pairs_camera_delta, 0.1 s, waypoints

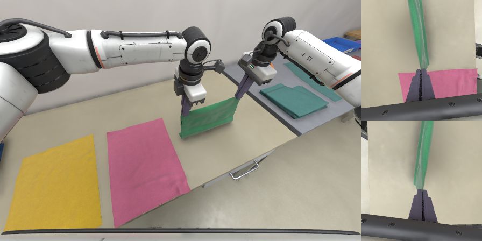R 258 -112 590, -6 53 84, -38 -79 48, 2. L 17 -33 524, -5 53 84, 38 79 -48, 3. Base. Head 0 50. Camera 1373, 0 -64 -77

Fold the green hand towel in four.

R: position x=-4 y=-10 z=+3 rotation rx=+0.1 ry=+0.0 rz=-0.1 grip=-2 | L: position x=-4 y=-10 z=+3 rotation rx=+0.0 ry=-0.1 rz=-0.2 grip=+2 | base forward=+0 left=+0 turn_left=+0.0 | head pan=-0.3 tilt=-0.1
